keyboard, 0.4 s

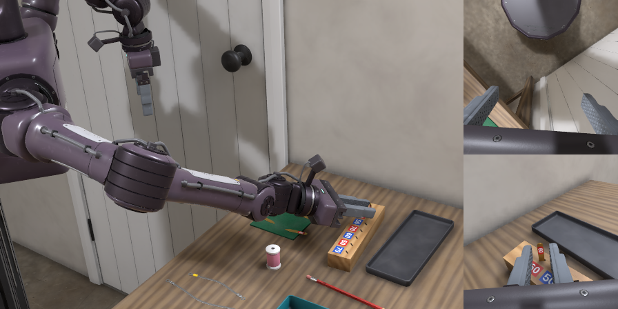R 223 752 1131, 92 34 20, 21 0 -98, 22. L -234 569 1343, 0 100 0, -23 0 97, 110. Camera 808, -3 47 88, 100 7 0

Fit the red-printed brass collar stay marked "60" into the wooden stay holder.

R> a8 r11 s2 j1 z40
